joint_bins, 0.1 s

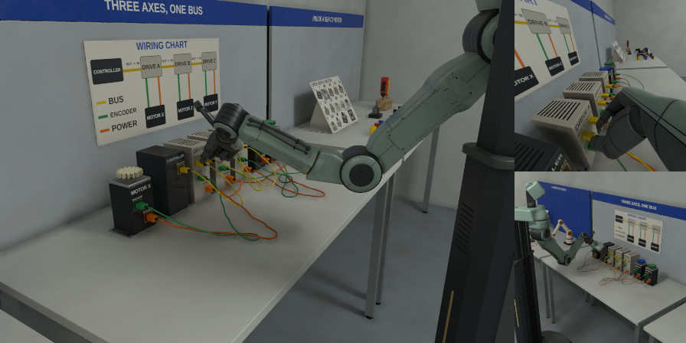R joints -79 36 80 -50 -91 116, 393 650 160, 39 56 -73, 82 -57 0, 8, tips 19 37 148, 21 76 150, 8 52 86, -14 50 76. Torso joints 614. Base. Camera -804 575 521, 94 -6 -32, -6 -100 0

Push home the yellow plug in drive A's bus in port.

128 128 128 128 128 128 30 128 128 128 128 128 128 129 127 128 128 128 128 128 128 128 128
